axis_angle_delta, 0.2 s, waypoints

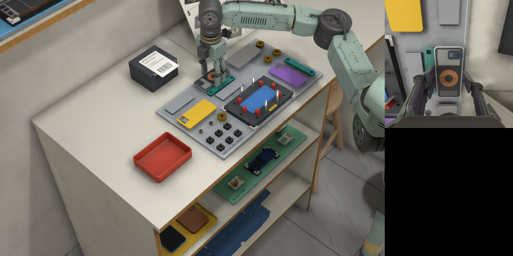R 801 13 887, 0 0 -100, 100 -1 0, 57. Base. Camera -127 984 2080, 50 -46 -73, -72 -69 -5

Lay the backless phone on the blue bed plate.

position: -0.1 0.0 0.9; rotation: -0.41 -0.90 0.14 0.1; gripper: 5.2
base: 0.0 0.0 0.0
